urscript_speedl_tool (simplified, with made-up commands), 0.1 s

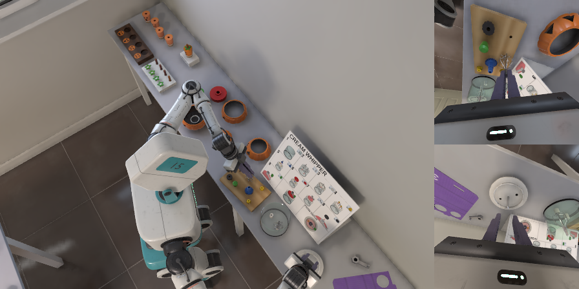R 255 1552 254, 39 84 38, -69 -1 72, 34. L 27 1556 641, 45 87 -20, 41 0 91, 6. Base. Camera 2479, -7 89 46, 100 8 0

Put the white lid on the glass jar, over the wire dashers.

right: speedl(in_tool([0.045, -0.014, 0.066, 0.00, 0.00, 0.00]), a=5)
right: rq_move(187)
left: speedl(in_tool([-0.054, 0.001, -0.095, 0.00, 0.00, 0.00]), a=5)
left: rq_move(255)
set_base([0.000, 0.000, 0.00])
